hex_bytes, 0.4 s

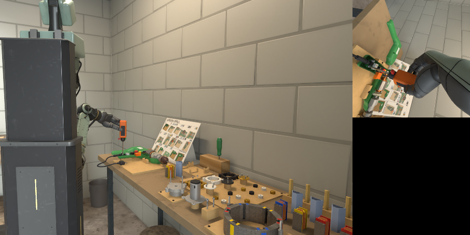R -352 213 1540, 88 47 10, -11 0 99, 36, tips 18 26 149, 30 81 149, 8 81 149, -13 52 67. Base. Camera 431, 0 9 100, 100 -1 0

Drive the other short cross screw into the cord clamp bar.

7DF7F97F06D9810781D24800800800800800800800800800800800800800800800
